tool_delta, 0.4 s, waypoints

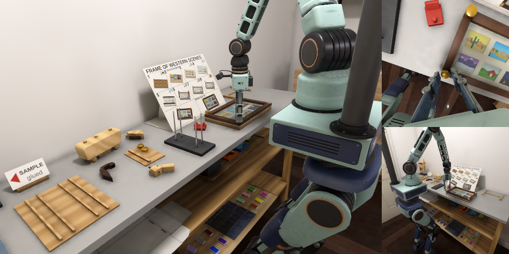R 176 413 999, 0 100 0, 9 0 100, 34. Base. Camera 477, -3 41 91, 100 6 0

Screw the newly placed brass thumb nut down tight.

R499500500500500391500 B500500500
